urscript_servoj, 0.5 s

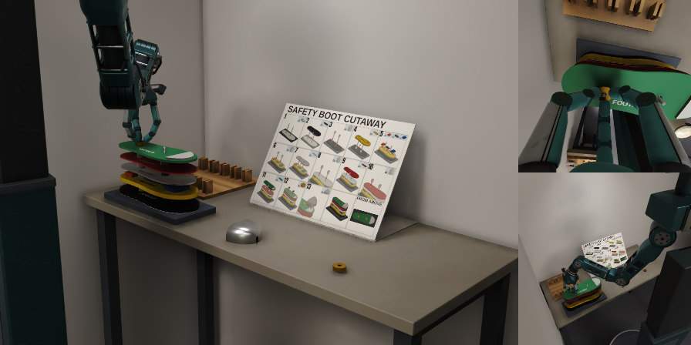R joints -54 21 88 18 -73 153, 326 402 245, -1 -1 -100, -14 -99 1, 14, tips 0 -16 152, 14 8 152, -12 7 151. Torso joints 839. Base. Camera -418 -1321 662, 53 80 -27, 84 -55 0
servoj([-0.9508, 0.3586, 1.5347, 0.3153, -1.2786, 2.6734])
rq_move(231)
set_thumb([0.000, -0.016, 0.152])
set_index([0.014, 0.008, 0.152])
set_middle([-0.012, 0.007, 0.151])
set_torso([0.839])
set_base([0.000, 0.000, 0.0000])

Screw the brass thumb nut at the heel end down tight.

servoj([-0.9906, 0.3362, 1.5378, 0.1403, -1.1870, 2.9386])
rq_move(224)
set_thumb([0.000, -0.016, 0.153])
set_index([0.013, 0.008, 0.152])
set_middle([-0.017, 0.010, 0.155])
